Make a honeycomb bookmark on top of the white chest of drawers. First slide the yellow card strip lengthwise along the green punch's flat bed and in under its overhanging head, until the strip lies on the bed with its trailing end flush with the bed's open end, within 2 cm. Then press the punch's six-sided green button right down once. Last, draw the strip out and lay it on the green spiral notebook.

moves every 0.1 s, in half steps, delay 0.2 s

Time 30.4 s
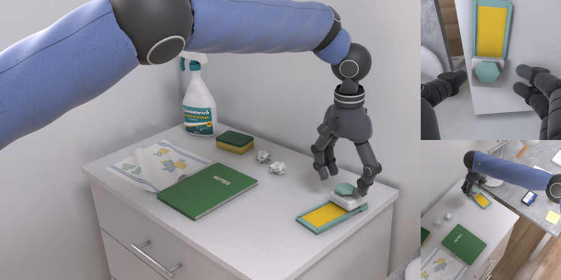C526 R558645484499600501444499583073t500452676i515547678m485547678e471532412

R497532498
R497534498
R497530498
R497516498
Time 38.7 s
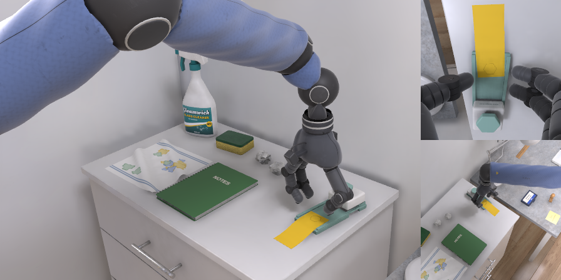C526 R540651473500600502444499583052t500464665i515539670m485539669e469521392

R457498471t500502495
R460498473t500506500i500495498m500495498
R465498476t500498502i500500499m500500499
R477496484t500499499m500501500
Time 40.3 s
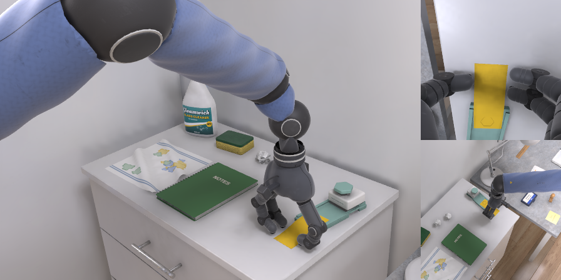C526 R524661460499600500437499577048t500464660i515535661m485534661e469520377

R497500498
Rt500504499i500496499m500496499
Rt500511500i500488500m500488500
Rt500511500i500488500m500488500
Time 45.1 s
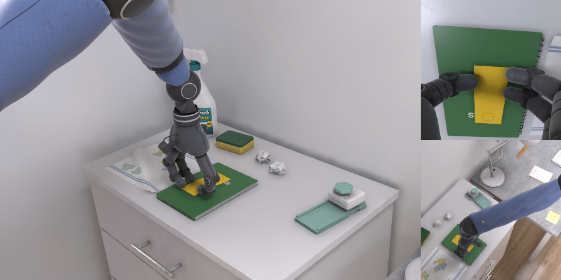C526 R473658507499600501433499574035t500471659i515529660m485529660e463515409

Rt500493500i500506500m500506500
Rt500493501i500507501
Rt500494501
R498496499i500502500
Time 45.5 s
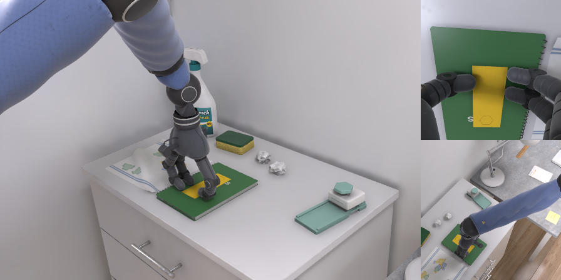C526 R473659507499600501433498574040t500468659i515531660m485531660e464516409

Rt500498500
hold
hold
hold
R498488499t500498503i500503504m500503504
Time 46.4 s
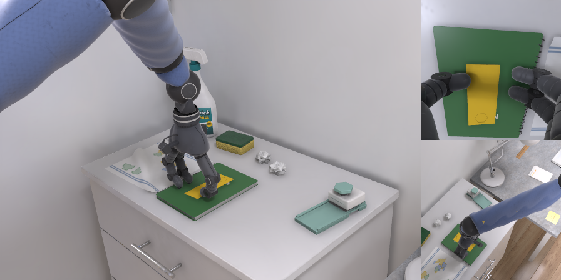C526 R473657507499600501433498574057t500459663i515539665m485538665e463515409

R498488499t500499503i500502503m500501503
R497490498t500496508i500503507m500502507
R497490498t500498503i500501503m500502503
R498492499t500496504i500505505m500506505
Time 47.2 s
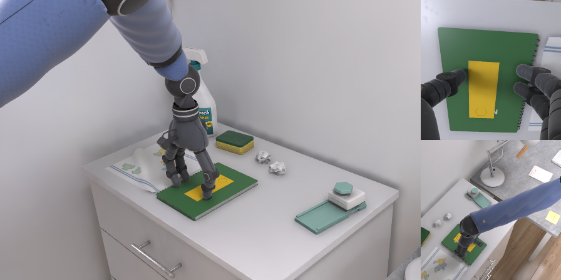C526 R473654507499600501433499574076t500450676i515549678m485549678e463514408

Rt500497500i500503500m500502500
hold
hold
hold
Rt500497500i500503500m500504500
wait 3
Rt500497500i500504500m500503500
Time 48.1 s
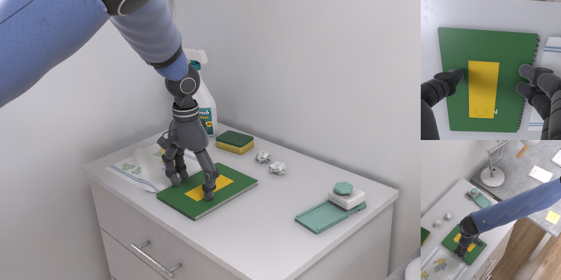C526 R473654507499600501433499574085t500445676i515553678m485553678e463514408

hold
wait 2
Rt500497500i500503500m500504500
hold
Rt500497500
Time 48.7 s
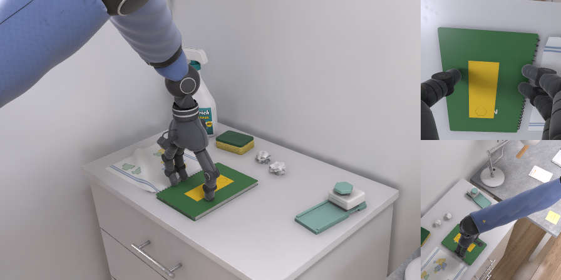C526 R473654507499600501433499574092t500442676i515557678m485556678e463514408

hold
Rt500497500i500503500m500503500
Rt500497500
hold
hold
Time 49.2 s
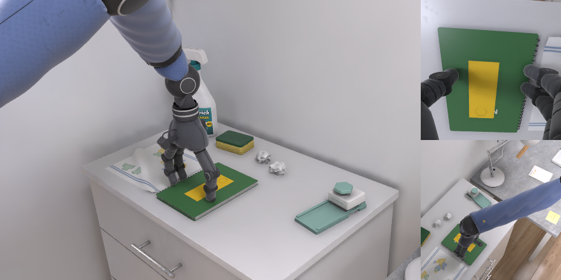C526 R473654507499600501433499574100t500438676i515561678m485561678e463514408

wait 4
R498492499t500498500i500503500m500503500
R498478499t500497500i500504500e494492501
R498460496e491482496
R491446492e489478488
R485438487e488476482
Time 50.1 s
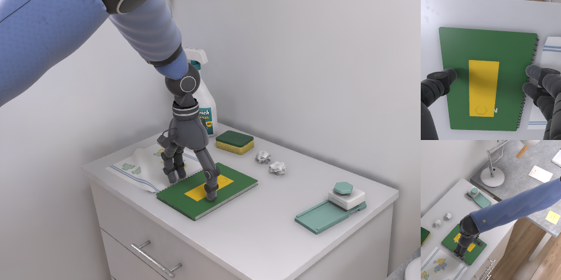C526 R473652507499600501433498574106t500435676i515564678m485564678e462513407

R481432482e485472475
R477426480e485468473
R479436481e486474478
R485454487e489482488
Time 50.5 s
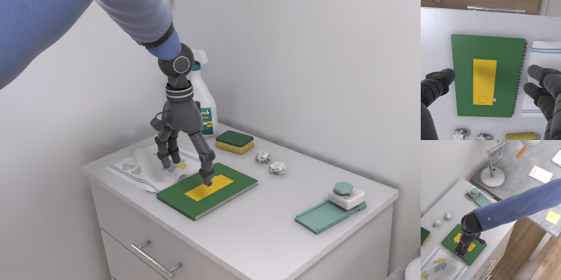C526 R470640505499600502433498574109t500434676i515565678m485565678e459506402

R490476493
hold
hold
hold
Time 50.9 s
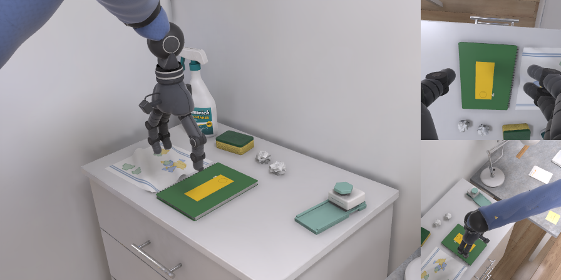C526 R467630502499600501433498574109t500434676i515565678m485565678e456501397

R498496496
hold
hold
hold
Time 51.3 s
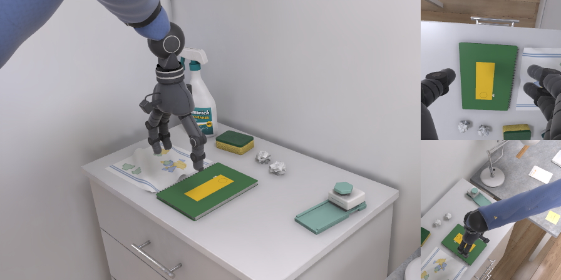C526 R467630502499600501433499574109t500434676i515565678m485565678e456501397

hold
hold
hold
hold
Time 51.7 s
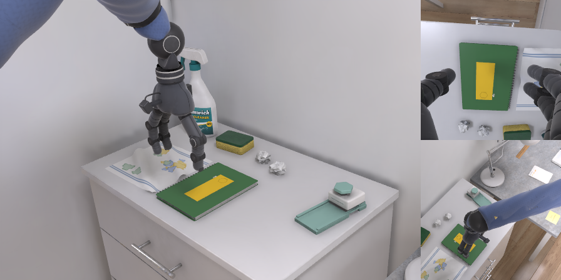C526 R467630502499600501433499574109t500434676i515565678m485565678e456501397

hold
hold
hold
hold
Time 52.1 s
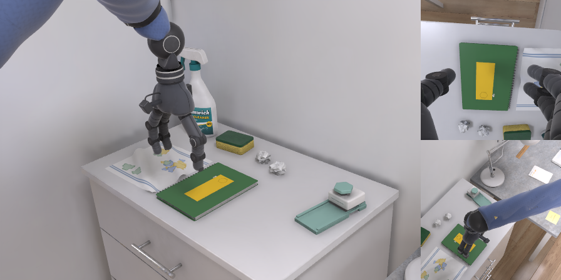C526 R467630502499600501433499574109t500434676i515565678m485565678e456501397

done
